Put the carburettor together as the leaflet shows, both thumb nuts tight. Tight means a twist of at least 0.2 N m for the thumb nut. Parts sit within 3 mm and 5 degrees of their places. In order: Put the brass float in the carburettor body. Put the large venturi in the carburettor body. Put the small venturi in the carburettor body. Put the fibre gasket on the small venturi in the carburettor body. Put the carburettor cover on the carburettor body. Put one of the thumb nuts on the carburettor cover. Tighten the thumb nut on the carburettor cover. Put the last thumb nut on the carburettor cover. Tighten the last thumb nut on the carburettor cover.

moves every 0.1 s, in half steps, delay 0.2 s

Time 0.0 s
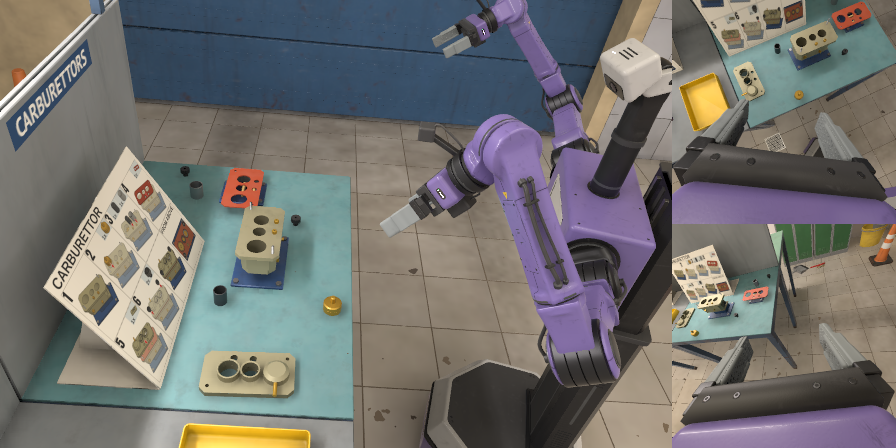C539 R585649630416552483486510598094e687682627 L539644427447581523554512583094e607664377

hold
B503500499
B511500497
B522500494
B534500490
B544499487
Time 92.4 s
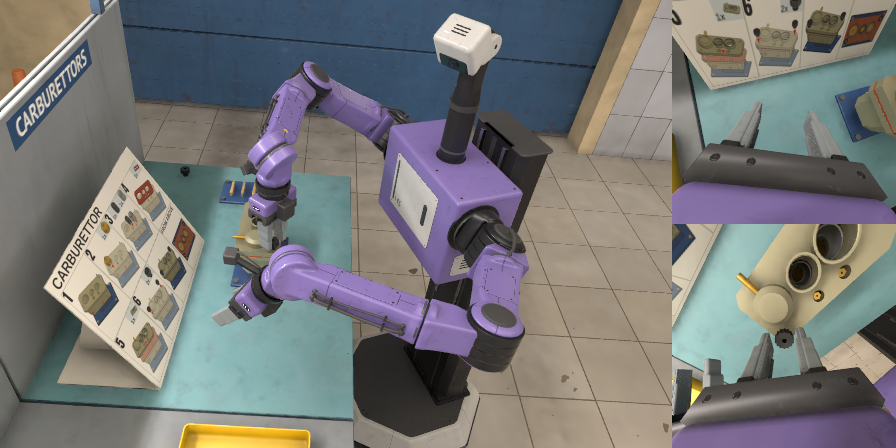C539 R483701470501600500542500591033e495650553 L464709428442577528544500590060e577674391

R500500500498358499500
R500498500498358499500
R502498501497358500500
R500498500497358500500
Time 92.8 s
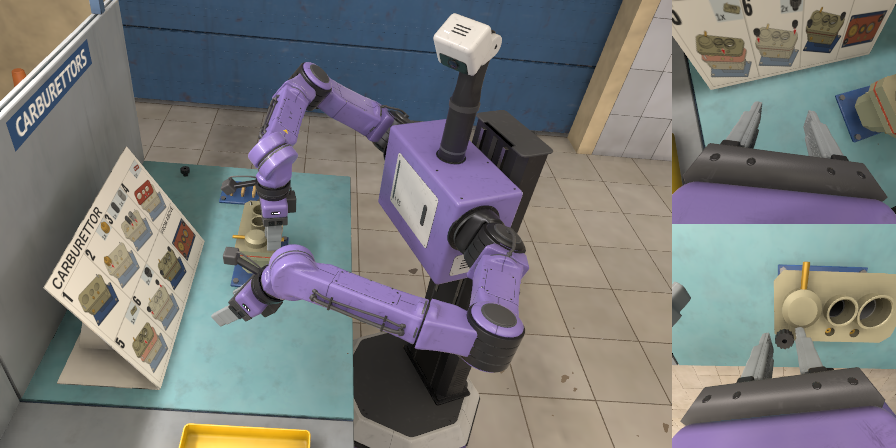C539 R483702470501600500460500591033e495650553 L464709428442577528544500590060e577674391

R500500500497356500500
R500500500500358500500
R500500500500358500500
R500500500500358500500
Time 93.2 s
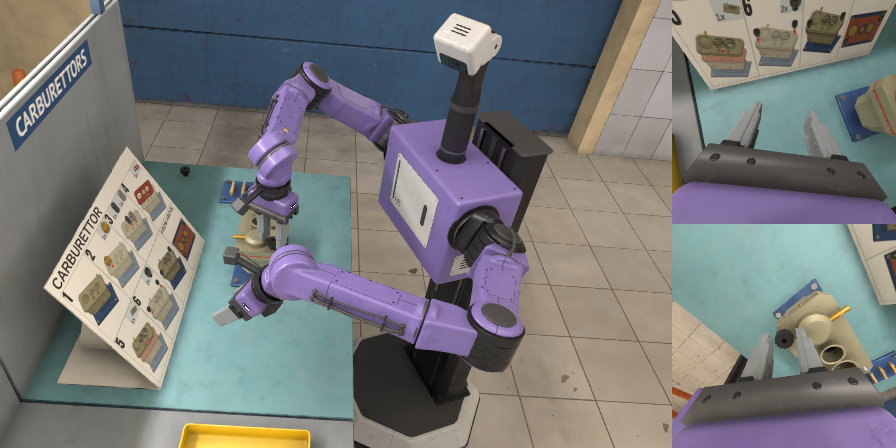C539 R483701470501600500404501529033e495650553 L464709428442577528544500590060e577674391

R500500500498358499500
R502500501498358499500
R500500503498358499500
R499500502499358502500
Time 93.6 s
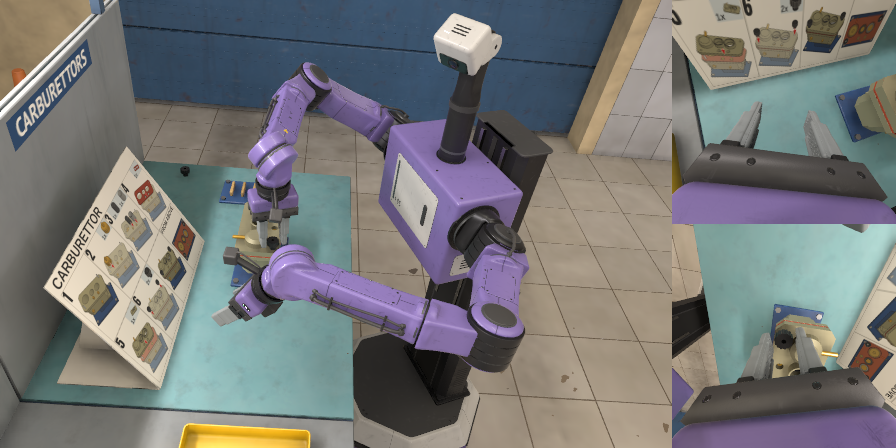C539 R483701470501600500415501448033e495650553 L464709428442577528544500590060e577674391

R500500500499358502500
R500500500499358502500
R500500500500358500500
R500500500500362500500
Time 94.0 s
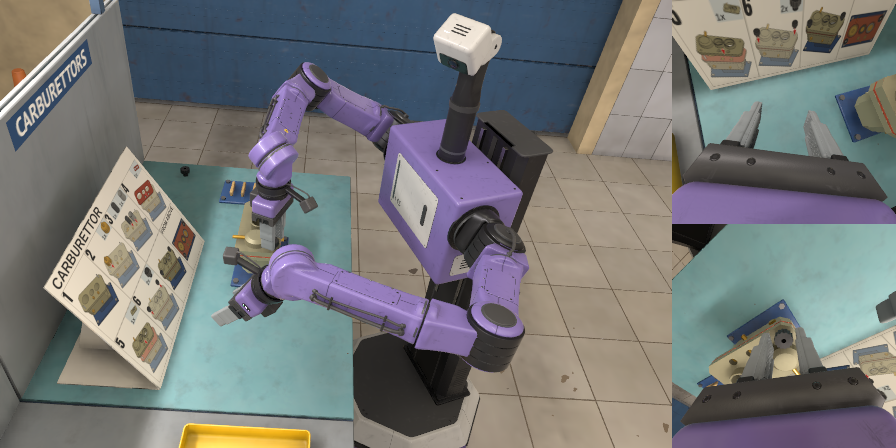C539 R483701470500600500483500401033e495650553 L464709428442577528544500590060e577674391

R500500500500382500500
R500500500500410500480
R500500500500456500500
R500498500500500500500
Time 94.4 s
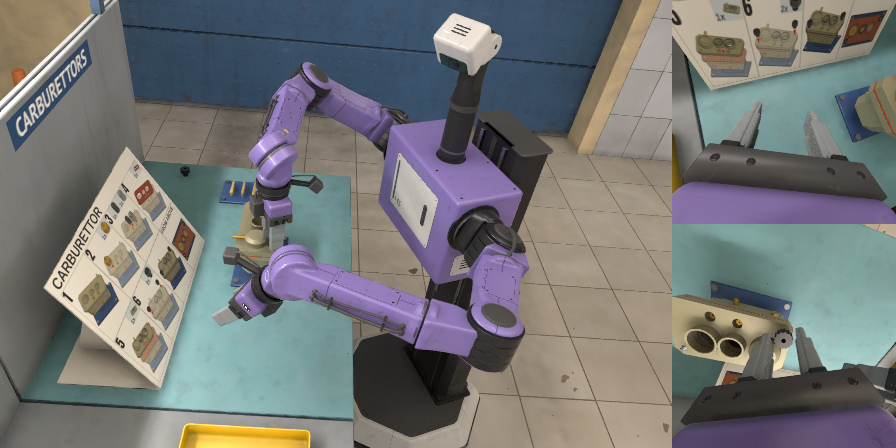C539 R483702470500600500553500415025e495650553 L464709428442577528544500590060e577674391

R500498500500558500500
R500498500501602498500
R500498500500632500500
R500498500500642500500e503494500
